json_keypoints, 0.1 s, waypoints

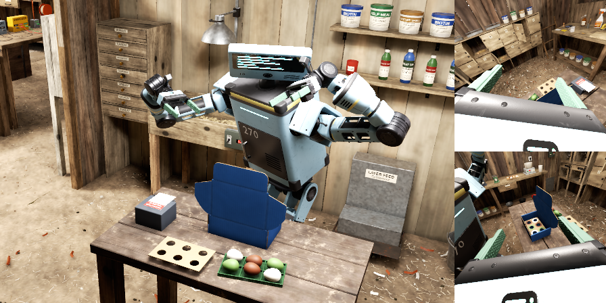R 438 -82 384, -8 94 -32, 99 12 9, 110. L 373 357 540, 96 -3 -28, -15 -89 -42, 110. Base. Camera 1542 1390 1032, -61 -68 -40, -75 66 4
{"right": {"points": [448.4, -194.7, 423.0, 374.2, -89.2, 378.4, 502.7, -73.8, 390.2]}, "left": {"points": [257.3, 360.8, 573.6, 362.7, 299.1, 512.7, 382.3, 415.2, 567.8]}, "base": [0.0, 0.0, 0.000]}

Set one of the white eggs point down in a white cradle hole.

{"right": {"points": [449.7, -193.7, 428.9, 374.9, -88.3, 385.2, 503.6, -73.1, 394.8]}, "left": {"points": [260.3, 361.0, 583.3, 364.7, 299.1, 520.8, 385.2, 415.4, 575.2]}}
